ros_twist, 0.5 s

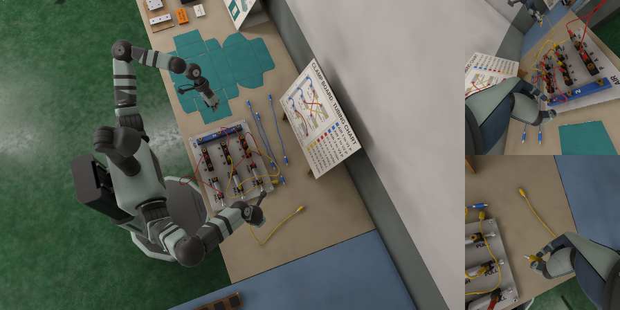R 436 -273 965, -19 60 -78, 40 -68 -61, 3, tips 13 28 104, 14 50 105, 6 38 53, -8 36 47. L 421 227 987, -1 0 -100, -45 89 0, 13, tips 12 -22 104, 13 -57 106, 6 -37 62, -8 -34 55. Base. Camera 323 -523 2408, 8 33 -94, 94 -33 -4

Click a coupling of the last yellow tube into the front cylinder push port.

right_twist: {linear: {x: -0.098, y: 0.081, z: -0.002}, angular: {x: -0.29, y: 0.82, z: -0.87}}
right_gripper: {position: 0.000}
right_thumb: {thumb_x: 0.000, thumb_y: -0.014, thumb_z: 0.004}
right_index: {index_x: -0.001, index_y: 0.013, index_z: 0.005}
right_middle: {middle_x: 0.000, middle_y: -0.002, middle_z: 0.002}
right_ring: {ring_x: 0.000, ring_y: -0.002, ring_z: 0.002}
left_twist: {linear: {x: 0.000, y: 0.000, z: 0.000}, angular: {x: 0.00, y: 0.00, z: 0.00}}
left_gripper: {position: 0.013}
left_thumb: {thumb_x: 0.000, thumb_y: 0.000, thumb_z: 0.000}
left_index: {index_x: 0.000, index_y: 0.000, index_z: 0.000}
left_middle: {middle_x: 0.000, middle_y: 0.000, middle_z: 0.000}
left_ring: {ring_x: 0.000, ring_y: 0.000, ring_z: 0.000}
cmd_vel: {linear: {x: 0.000, y: 0.000}, angular: {z: 0.000}}
